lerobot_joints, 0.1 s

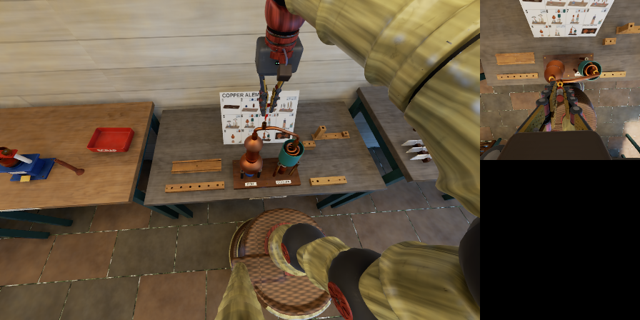R joints -12 -17 14 97 0 85 12, 410 81 503, 1 0 -100, 0 -100 0, 12. Torso joints 120. Base. Camera 38 188 872, 47 -3 -88, -6 -100 0
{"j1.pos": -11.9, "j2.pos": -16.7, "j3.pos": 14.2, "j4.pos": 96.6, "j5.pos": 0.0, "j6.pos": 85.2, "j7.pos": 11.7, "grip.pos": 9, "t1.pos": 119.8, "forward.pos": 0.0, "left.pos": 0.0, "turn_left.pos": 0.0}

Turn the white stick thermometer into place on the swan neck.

{"j1.pos": -11.9, "j2.pos": -16.8, "j3.pos": 14.4, "j4.pos": 96.8, "j5.pos": 0.0, "j6.pos": 84.9, "j7.pos": 11.8, "grip.pos": 7, "t1.pos": 119.8, "forward.pos": 0.0, "left.pos": 0.0, "turn_left.pos": 0.0}
